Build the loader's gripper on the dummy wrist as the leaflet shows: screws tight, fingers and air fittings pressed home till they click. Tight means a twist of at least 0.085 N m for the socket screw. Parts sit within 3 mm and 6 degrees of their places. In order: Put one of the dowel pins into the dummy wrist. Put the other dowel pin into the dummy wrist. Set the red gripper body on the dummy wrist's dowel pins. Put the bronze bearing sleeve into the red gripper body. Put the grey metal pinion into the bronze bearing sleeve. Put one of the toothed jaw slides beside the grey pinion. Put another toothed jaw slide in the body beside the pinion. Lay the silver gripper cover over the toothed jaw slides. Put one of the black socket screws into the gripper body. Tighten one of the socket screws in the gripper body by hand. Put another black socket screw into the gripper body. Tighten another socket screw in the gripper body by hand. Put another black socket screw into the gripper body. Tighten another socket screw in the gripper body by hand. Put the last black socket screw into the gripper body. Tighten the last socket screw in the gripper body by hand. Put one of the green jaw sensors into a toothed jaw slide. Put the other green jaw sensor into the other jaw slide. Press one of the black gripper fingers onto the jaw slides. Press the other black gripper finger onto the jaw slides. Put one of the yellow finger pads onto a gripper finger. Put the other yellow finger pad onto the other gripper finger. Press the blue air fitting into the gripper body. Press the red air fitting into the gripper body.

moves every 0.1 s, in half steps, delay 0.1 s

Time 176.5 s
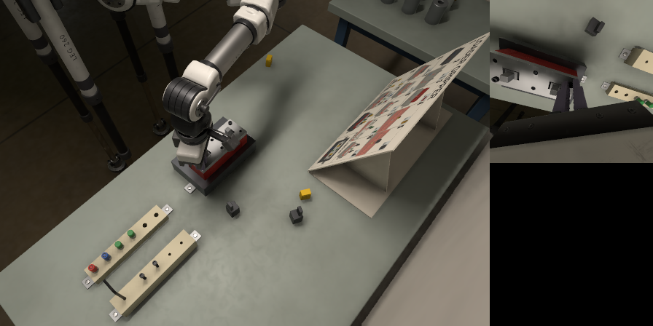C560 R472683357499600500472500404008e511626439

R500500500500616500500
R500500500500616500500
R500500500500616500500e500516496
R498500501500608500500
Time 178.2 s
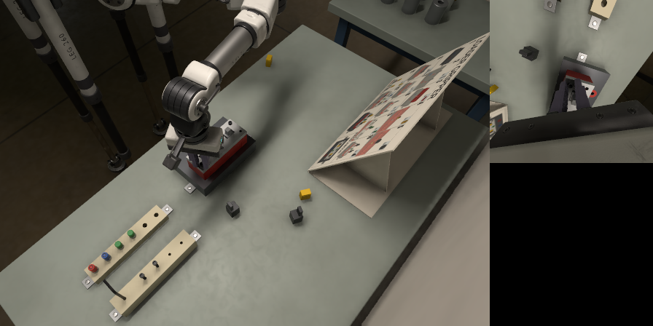C560 R472683357500600500402500520014e511629439

R500500500500454500500
R500500500500424500500
R500500500500402500500
R500498500500390500500
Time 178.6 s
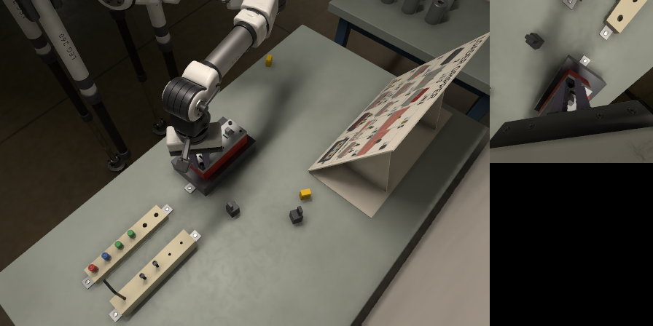C560 R472683357500600500402500482014e511629439

R500500500500386500500
R502500499500384500500
R502500499500384500500
R500500500500386500500
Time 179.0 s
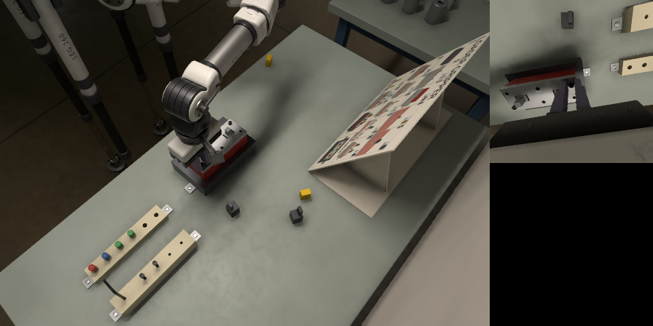C560 R473683357500600500452500412014e511626438

R500500500500386500500
R500500500500386500500
R500500500499384498500e499492503
R500500500499384498500
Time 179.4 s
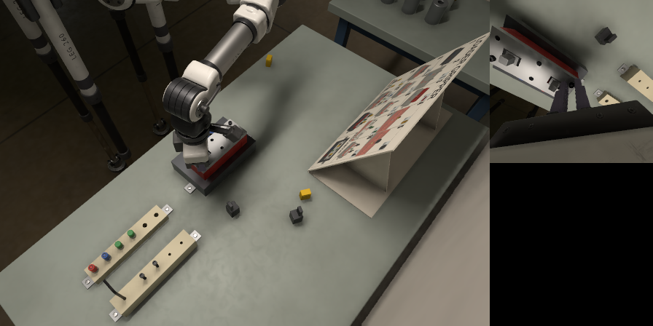C560 R473683357500600500519500402014e511624439

R500500500500386500500
R500498500500386500500
R500500500500386500500
R500500500500384500500
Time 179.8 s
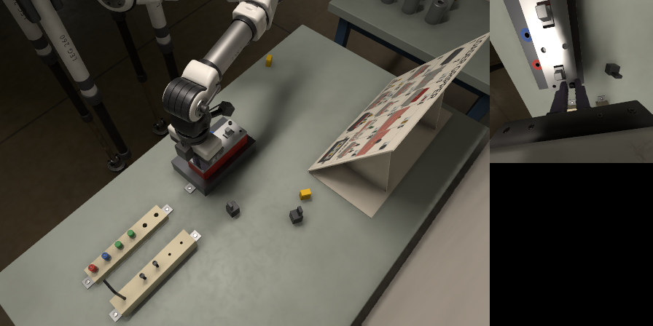C560 R472683357500600500589500454014e511621439

R500500500500384500500e499490503
R501500502499386498500
R500500500499386498500
R500500500500386500500
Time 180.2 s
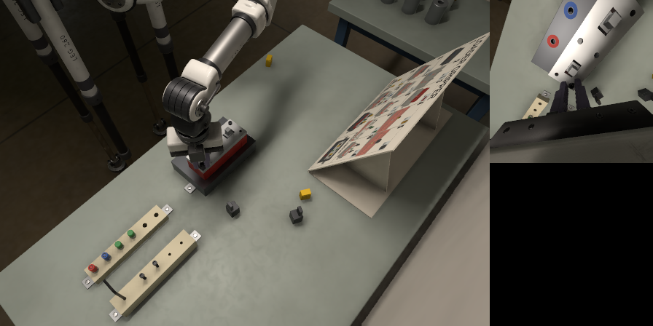C560 R472683357500600500595500532014e510619439

R500500500500384500500
R500498500500384500500
R500500500500386500500e497486499
R500500500500386500500
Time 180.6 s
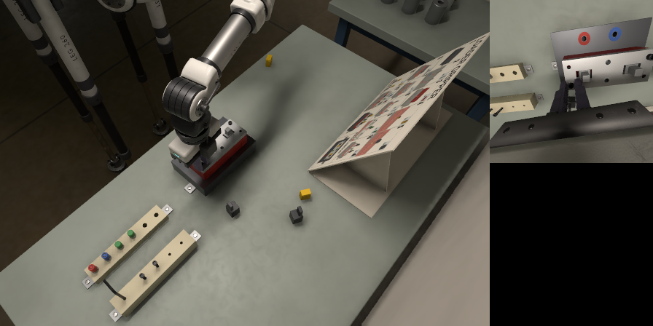C560 R472683357500600500552500586014e510616439

R500500500500386500500
R500498500500400500500
R500500500500422500500
R502500499502454499500
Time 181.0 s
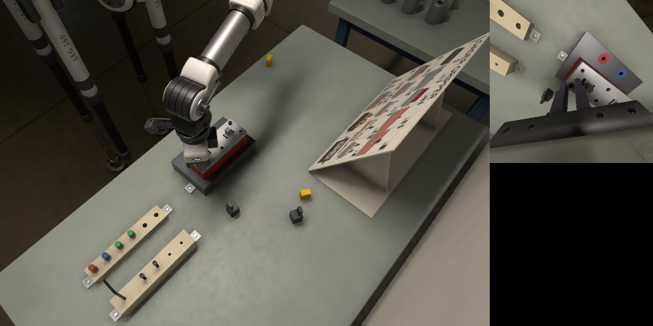C560 R472683357500600500476500597014e509611439

R500500500500480500500
R500500500500496500500
R500500500500500500486
R500500500
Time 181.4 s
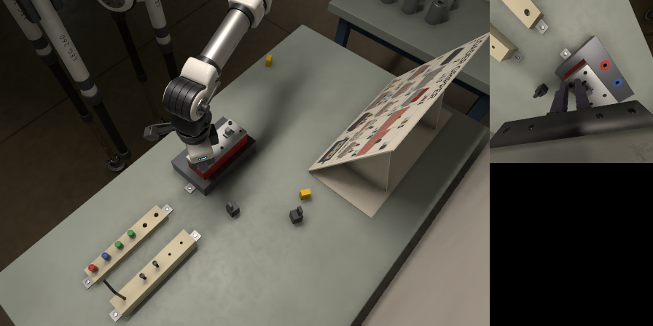C560 R473683357500600500467500595014e509611439

hold
hold
hold
hold
R498500501500502500500
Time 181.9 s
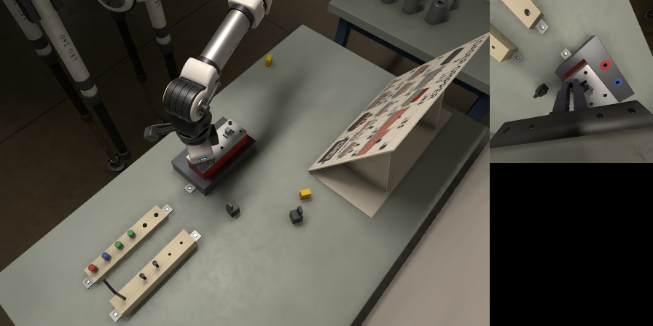C560 R473683357500600500468500595008e509611439

R498500501500520500500
R498500501500544500500e504518500
R498500501500576500500
R498500501500600500500
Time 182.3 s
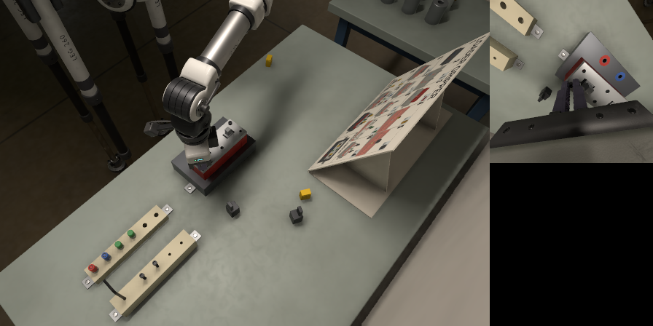C560 R473683357500600500487500599008e509612439

R498500501500612500500
R499500503501616502500
R499500503501616502500
R499500503501616502500
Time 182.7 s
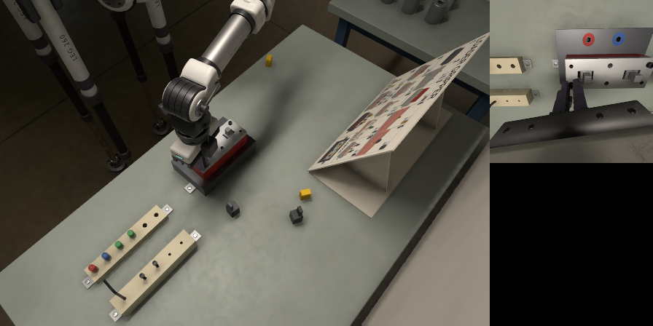C560 R473683357500600500567500574008e510616439

R499500503501616502500
R499500503501616502500
R499500503501616502500
R499500503500616500500e503522501
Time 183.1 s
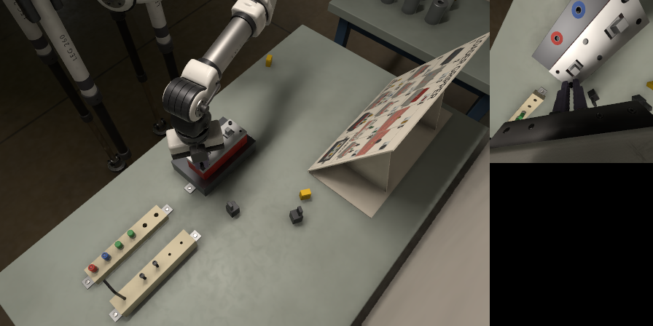C560 R472683357500600500600500504008e510619439

R499500503500616500500
R499500503503616501500
R499500503503618501500
R499500503503618501500
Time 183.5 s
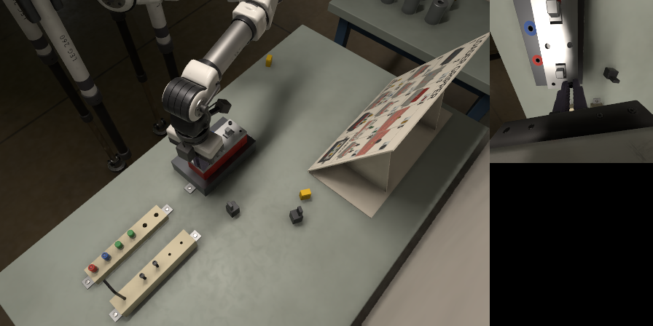C560 R472683357500600500573500431008e511623439

R499500503501616502500
R499500503501616502500
R501500502501616502500
R501500502500616500500e501518497
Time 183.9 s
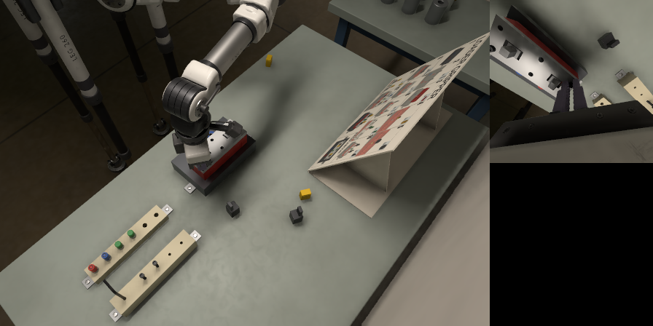C560 R472683357500600500511500401008e511624439

R501500502500616500500
R500500500500614500500
R500500500500614500500
R500500500500614500500
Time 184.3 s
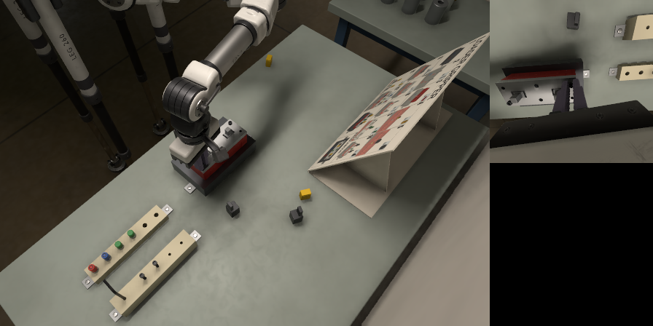C560 R472683357500600500436500423008e511627439

R500500500500616500500
R500500500500614500500e500512500
R500500500502600499500
R498500501502578499500
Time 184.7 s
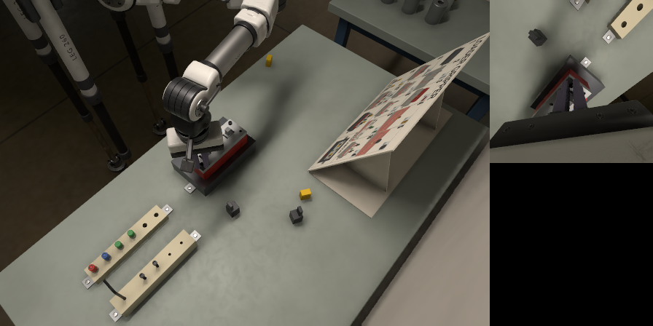C560 R473683357500600500400500498008e511629439

R498500501500546500500
R498500501500520500500
hold
hold
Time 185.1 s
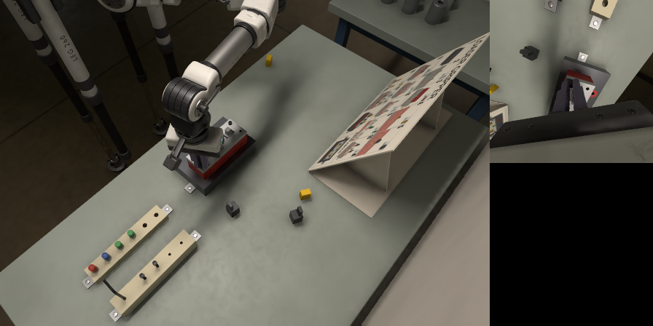C560 R473683357500600500402500520008e511629438

R498500501501498502510
R498500501501498502506
hold
R498500501500500500500
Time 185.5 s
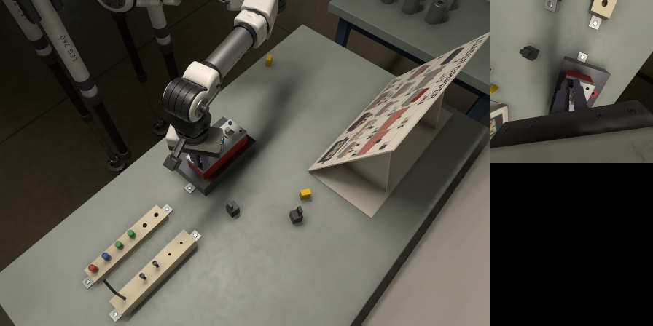C560 R472683357500600500402500519014e511629438

R500500500500498500500
R502500499500480500500
R502500499500456500500
R500500500500426500500
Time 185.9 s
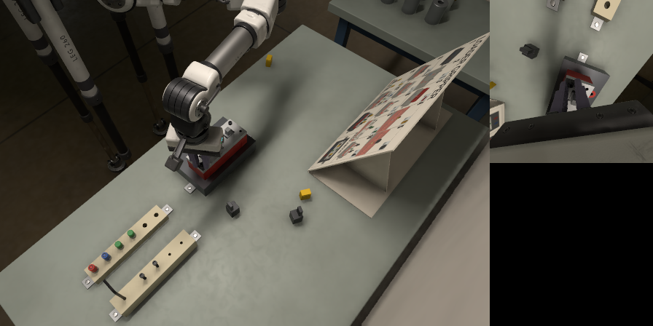C560 R473683357500600500401500511014e511629438

R500500500500402500500
R500500500499388498500e500496500
R500500500499384498500
R498500501500384500500
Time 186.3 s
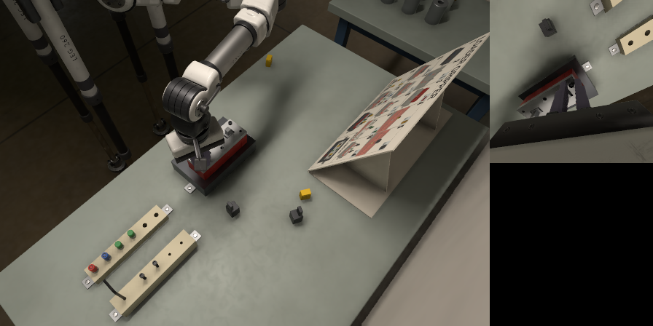C560 R473683357500600500416500446014e511628439

R500500500500386500500
R500498500500386500500
R500500500500386500500
R500500500500384500500
